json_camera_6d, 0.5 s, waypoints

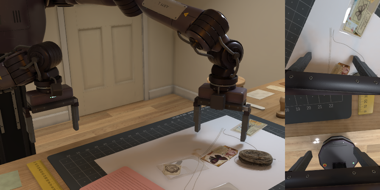R -240 99 828, 2 94 33, -83 20 -53, 110. L 202 95 795, 2 94 33, 87 14 -47, 110. Camera 1135, -3 -94 -33
{"right": {"position": [-0.240, 0.099, 0.828], "rotation": [0.564, 0.261, -0.783, -0.826, 0.204, -0.526], "gripper": 0.110}, "left": {"position": [0.202, 0.095, 0.795], "rotation": [0.495, -0.299, 0.816, 0.868, 0.143, -0.475], "gripper": 0.110}}

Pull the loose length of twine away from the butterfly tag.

{"right": {"position": [-0.240, 0.099, 0.829], "rotation": [0.564, 0.261, -0.784, -0.826, 0.205, -0.526], "gripper": 0.110}, "left": {"position": [0.197, 0.095, 0.798], "rotation": [0.496, -0.298, 0.816, 0.868, 0.146, -0.474], "gripper": 0.050}}
